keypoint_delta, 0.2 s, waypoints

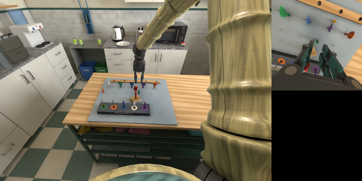R 23 486 680, 0 100 -2, 100 0 -4, 28. Base. Head -23 41. Camera 635, 0 66 75, 100 0 0

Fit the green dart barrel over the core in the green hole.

R502561515502500503502500504 B500500500
